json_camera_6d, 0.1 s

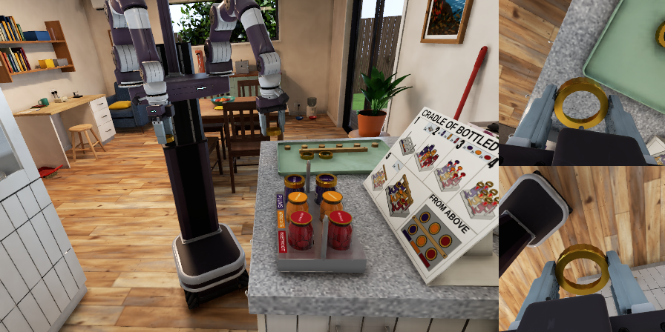R -300 -103 962, 6 90 43, -12 44 -89, 55. L 84 -130 959, 10 87 49, 97 -20 15, 56. Base. Camera 480, -6 -90 -43
{"right": {"position": [-0.300, -0.103, 0.962], "rotation": [0.991, -0.001, -0.135, -0.121, 0.438, -0.891], "gripper": 0.055}, "left": {"position": [0.084, -0.130, 0.959], "rotation": [-0.231, -0.456, 0.860, 0.967, -0.202, 0.153], "gripper": 0.056}, "base": [0.000, 0.000, 0.000]}

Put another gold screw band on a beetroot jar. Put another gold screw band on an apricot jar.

{"right": {"position": [-0.300, -0.102, 0.961], "rotation": [0.991, -0.001, -0.135, -0.121, 0.439, -0.890], "gripper": 0.045}, "left": {"position": [0.084, -0.129, 0.958], "rotation": [-0.231, -0.456, 0.859, 0.968, -0.201, 0.153], "gripper": 0.047}, "base": [0.053, -0.034, 0.049]}
